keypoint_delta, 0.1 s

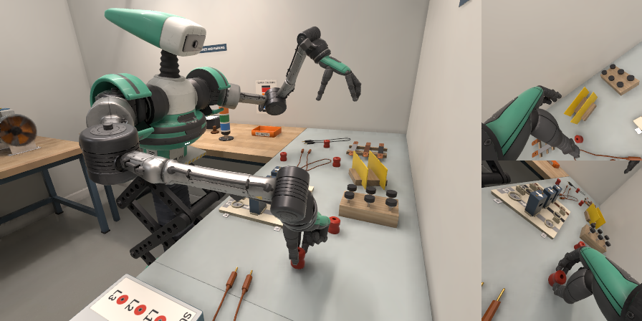R 96 379 432, -1 100 0, 48 1 88, 22, tips 15 29 124, 24 65 125, 7 66 125, -10 40 62, -21 39 56. L 316 129 882, 0 100 0, -87 0 49, 96, tips 15 12 123, 21 -106 124, 4 -106 125, -13 -107 122, -28 -104 102. Base. Camera 1216, -2 36 93, 100 6 0

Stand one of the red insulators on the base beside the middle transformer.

R502481524509501513492501489t501514496i499493498m500494498r500500497l500500498 L500500500 B500500500
